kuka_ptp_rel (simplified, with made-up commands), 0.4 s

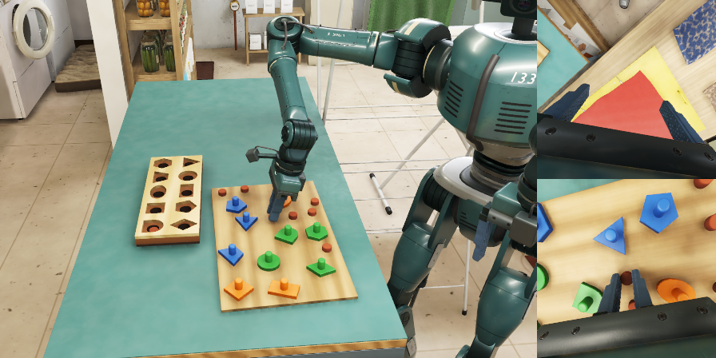R joints 102 58 -126 116 -112 66 98, 435 -302 30, 22 -16 -96, -57 -82 1, 18. L joints 103 49 -88 94 -80 101 -134, 480 254 240, 0 0 -100, 0 100 0, 110. Torso joints 439. Base. Camera 1133 421 755, -58 -62 -53, -73 69 0

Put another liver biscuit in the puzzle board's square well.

R: PTP_REL {A1 4.01, A2 2.39, A3 2.89, A4 -5.18, A5 6.77, A6 2.89, A7 -9.92}
R: GRIP(17.5)
L: PTP_REL {A1 0.00, A2 -0.05, A3 -0.01, A4 -0.08, A5 0.00, A6 0.01, A7 -0.03}
